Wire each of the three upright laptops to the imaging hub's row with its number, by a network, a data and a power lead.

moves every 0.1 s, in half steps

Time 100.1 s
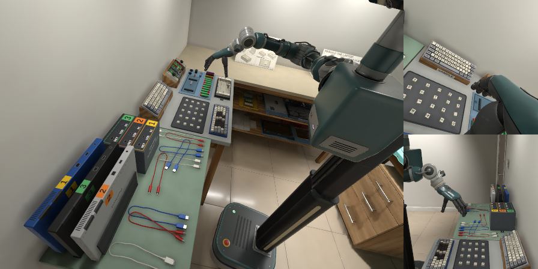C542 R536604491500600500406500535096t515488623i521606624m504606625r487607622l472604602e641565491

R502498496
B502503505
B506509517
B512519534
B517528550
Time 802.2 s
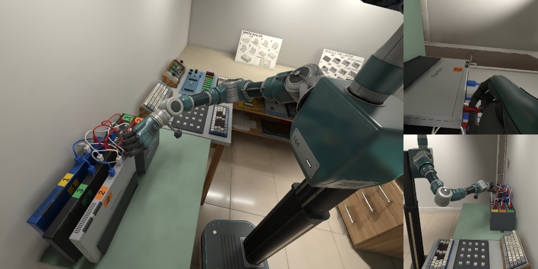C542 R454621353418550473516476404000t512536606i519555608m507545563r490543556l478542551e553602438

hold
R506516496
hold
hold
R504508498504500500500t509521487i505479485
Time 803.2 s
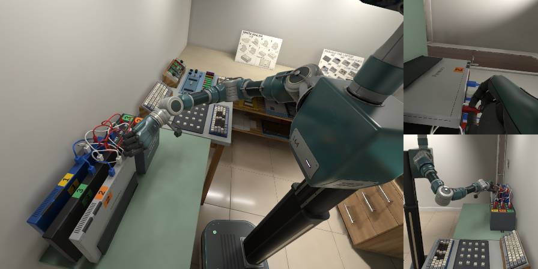C542 R454621353418550474517479404000t514535606i519555608m507545563r490543556l478542551e552600438

hold
Rt505517491i503485490
hold
Rt505517491
Rt505516491m500500501
R504496498t504512493i501490493m500500503r500499502l500499501
Rt503504497i500500497m500498507r500499504l500499503
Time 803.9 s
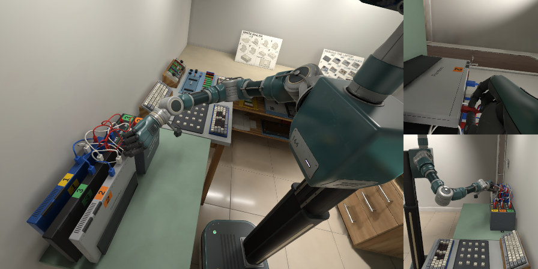C542 R453620353417550474517479404000t515535607i519555609m507545563r490543556l478541551e552600439

R504498498t503498499i499506499m500499507r501497507l501497506
R506498498t503497500i499507500m500500506r500498507l501498507
R516500499t501497500i498506500m500500506r500499505
R526500502i499503500
R535496505i499500500r500500502e518482523
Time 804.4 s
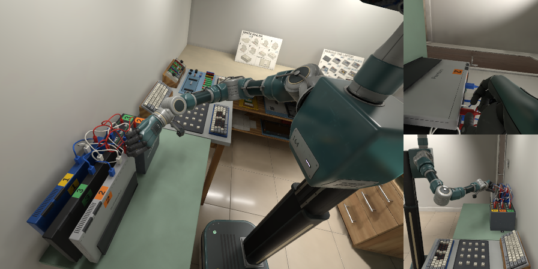C542 R457620353417550474517479404007t518531606i518563608m507543574r490540565l479539559e554599440

R539488505i500499500
R538480501t500501500
R536478495
R523484492
hold
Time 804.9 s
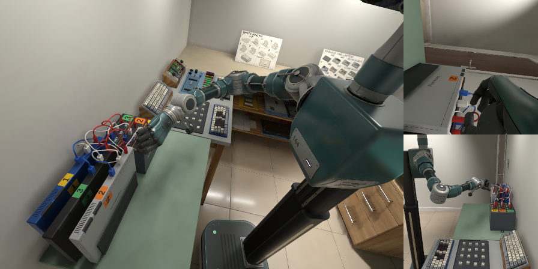C542 R464616354417550474517479404006t518532606i518562608m507543574r490540566l479539559e558594445

hold
hold
R502498498
Rt500497504i499504506
Rt500485514i497517515
Rt501470518i497533516
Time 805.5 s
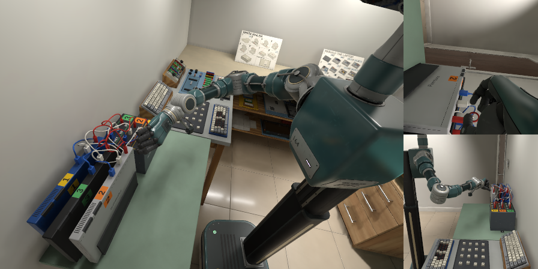C542 R464616354417550474517479404014t518528612i516569616m507543574r490540566l479539559e558594445

Rt500464512i499533509
Rt498471502i501524500
Rt497484498
hold
hold
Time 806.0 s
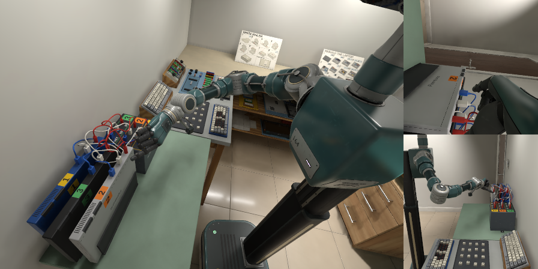C542 R464616354417550474517479404071t516488623i516603625m507543574r490540566l479539559e558594445

R505496492510504495500t499502501i499497501
R507490487519510490500t499508502i499492501
R507484483523514488500t500511501i500488500
R509482483521516488500t500513501i500489500
R511478481519516488500i500490499
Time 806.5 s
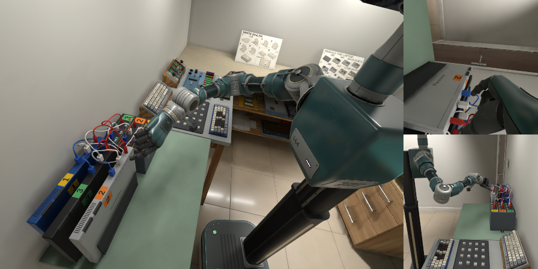C542 R465614352420559489507492401054t515498626i515590625m507543574r490540566l479539559e553595442

R511476481515516489500i500488500
R510476479511514487500t500504498i500488500
R508480477507514485500t500508499i500488500
R508482475503514484500t500510500i500488500
R506486477499516482500t500511500i500488500
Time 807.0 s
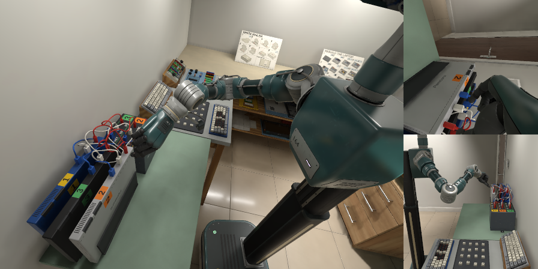C542 R467609347428569505493500400032t515510624i515572625m507543574r490540566l479539559e544598434

R504488478497518482500t500511500i501488500
R502492478496520480500t500510500i500495500
R500494478496520480500t500510500i500496500
R498498478496520480500t500511500i500498500
R494500480497520482500t500503500
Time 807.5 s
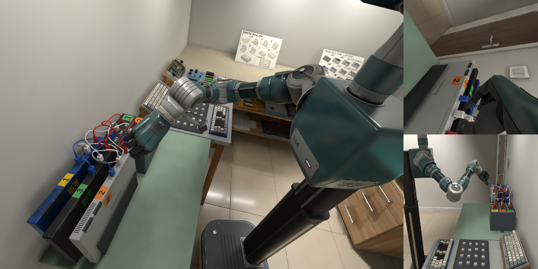C542 R468608342443581514476499403011t515526625i515561626m507543574r490540566l479539559e535599425

R493502485497518484500t500505499i501493498m500500499r500500499
R491504487497514486500t500502500i500499500m499500500r500501500
R491504489497510490500t500505500i500501500r500501500
R489506491499508492500t500501500i500501500r500500501
R487508493500506494500t500507498i501494498m500500499r500500499l500500499
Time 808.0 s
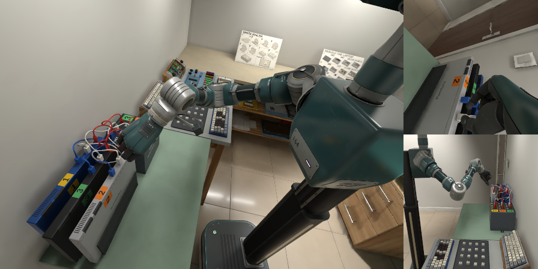C542 R465609340455587518464500407004t515532624i516559625m506543574r490541566l479539559e531600419

R486508497498504496500t500502500i500502501m501500500r500499500l500500501
R484508499498504498500t500505499i500498499m500500499r500500499l501500500
R484506499500504498500t501510497i501492497m500500497r500500497l501501498
R486506499500504498500t499498501i499503501m500500501r500500501l501500500
R488506499t499495502m500500501r500500501l500500501
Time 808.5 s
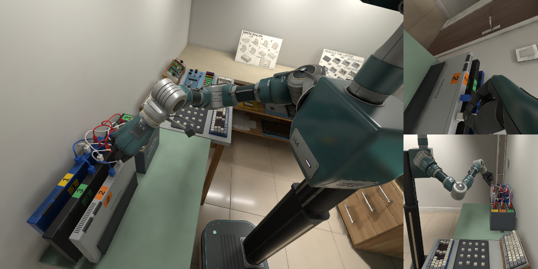C542 R461611340458589518461500408000t516539623i517553624m506543572r490540564l479539558e529600416

R490504501500502498500m500500502
R494502500
R496500500
R500500500498500500500
hold
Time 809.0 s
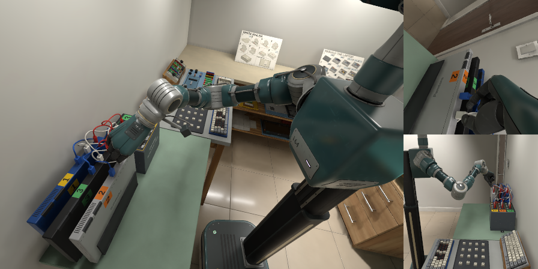C542 R459612340459590518460500408003t515534625i516560626m506543574r490540566l479539560e529600416

hold
hold
R496500498
R490500501
R486500501
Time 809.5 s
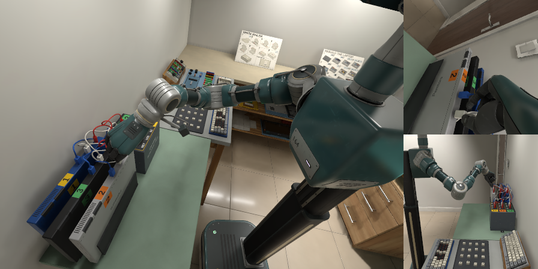C542 R457612341459590518460500408003t515533625i516560626m506543574r490540566l479539560e529600416

R486500501
R490500501
R494500500
hold
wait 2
Rt501507500i501494500
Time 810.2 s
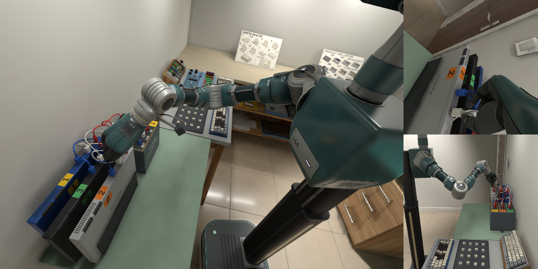C542 R455613341459590518460500408003t515533625i516560626m506543574r490540566l479539560e528599416

hold
Rt500507500i501493500
Rt500508499i501494499
R502500498t500508499i501493498
Rt500506499i500496499
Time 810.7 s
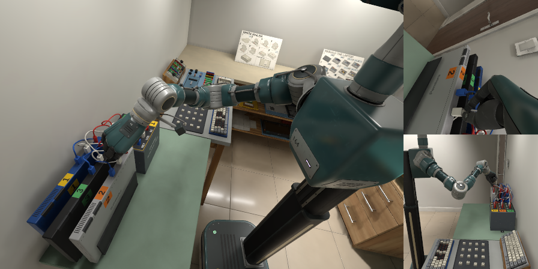C542 R455612341459590518460500408000t515539626i516554626m506543574r490540566l479539560e528599416

Rt501506498i501494498m500500498r500500499l500500499
Ri501493498m500500497r500500498l500500498
Rr500500497
R502504498t501510497i502490497m500500497l501501498
R502508500t501512496i502488496m500500497r500500497l501501497
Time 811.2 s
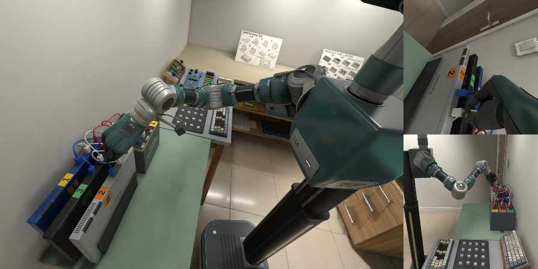C542 R455613341459590517460500408000t515539626i517553626m506543570r490540563l479540557e528599416

R502514500t501513496m500500497r500500497
R502520500m500500497r500500497l500500498
R502524500m500500497r500500497l500500498
R500526500502500498500m500500497l500501498
R502530500m500500497r500501497l500501498
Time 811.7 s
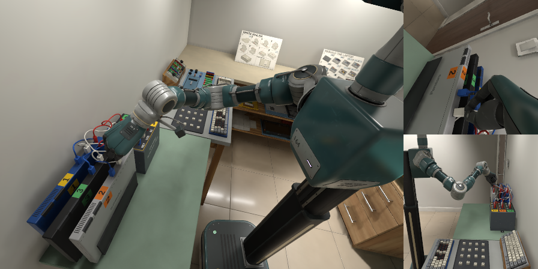C542 R455614341458589517460499408000t512541625i516552626m506544566r490540559l479540553e529600416

R502536500t504509497i502491497m500501498
R502538500r500502499
R502542500m500501500
Rm500500501
R504542502
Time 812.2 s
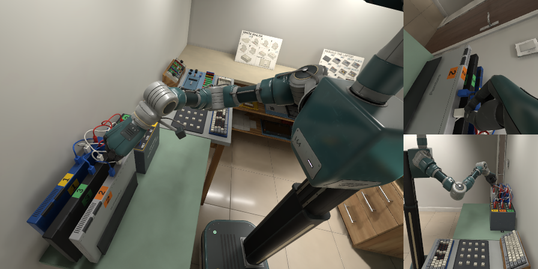C542 R455614341457589517460498408000t512541624i517552626m506544565r490542557l478541552e529601415

hold
hold
hold
R502532504
R500522504
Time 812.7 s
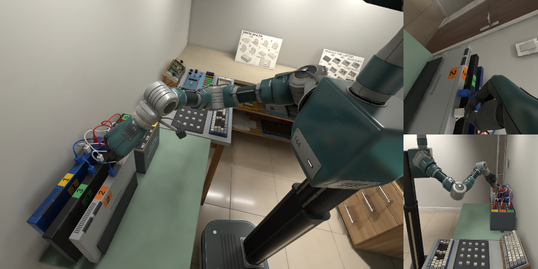C542 R455614341457589517460498408000t512541625i517552626m506544565r490542557l478541552e529601416

R500516506
R500512506i501491497r499500501l500500501
R503514508
R505516508
R504522506
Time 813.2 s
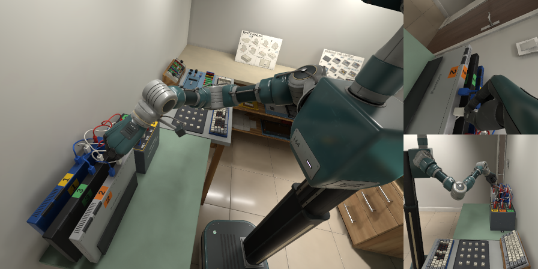C542 R455614342459589517460499408000t512541625i517552626m506544565r490542558l478541553e529600416

R502528506
R502530504
R502534504
R502536506
R500536506
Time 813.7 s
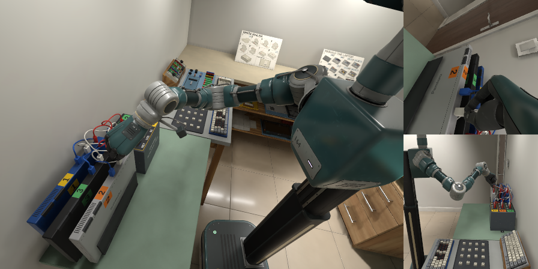C542 R455615342457589516460498408000t512541625i516552626m506544565r490542558l478541553e530601417

hold
hold
R500536506
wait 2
R498540506
R498542506
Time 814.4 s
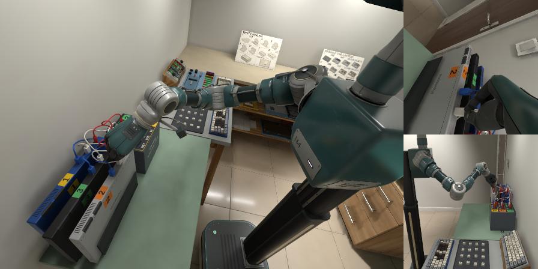C542 R455615342457589516460498408000t512541625i517552626m506544565r490542558l478541553e530601417

hold
R500544504
hold
R500540506
R498530504
R498518504
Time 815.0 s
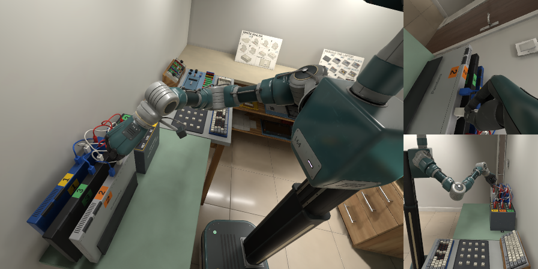C542 R455615342457589517460498408000t512541625i517552626m506544565r490542558l478541553e530601417

R498508502
R500502500
R500498498
R502494498
R502494498i502490497
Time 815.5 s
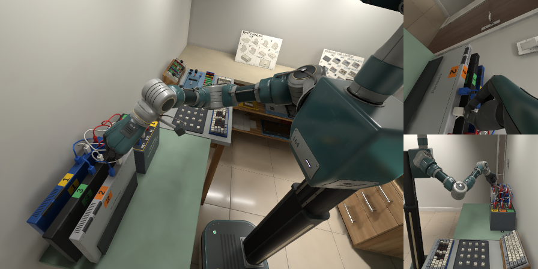C542 R455614342460590518460500408000t512540625i517552626m506544565r490542558l478541553e529600416

R502494498t504511497m500500499r500500499l501500499
Rt504509498i501493498
Rt503507498i500494498m500500501r501500500l501500500
Rt503508498m500500502r500500501l500500501
Ri501492498
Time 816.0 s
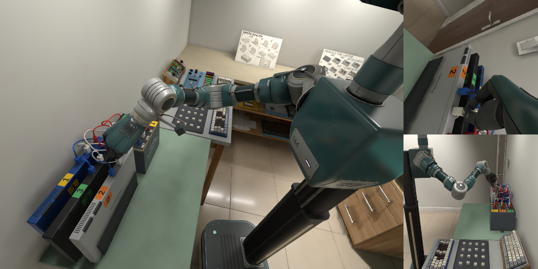C542 R455614342460590518460500408000t512540625i517552626m506544566r490542558l478541553e529599416

Rt504509498
Rt504505498i501496498m500499502r500500502l501500501
R502496496t503497499i499503499m500499505r500500503l500500502
Rt503492500i498508500m500500506r500498506l501498504
R504498496t502492500i498509500m500500506
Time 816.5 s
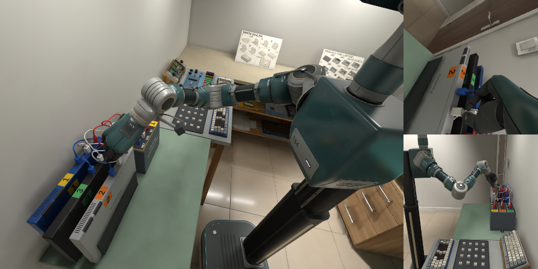C542 R455613342460590518460500408000t515538624i516555625m506543571r490541562l478540556e528599416

Ri499507500m500500502l501499503
Ri500503500m500500502r500500502l500500502
Ri500501500
R502500498l500500501
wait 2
R504500498
R508500495
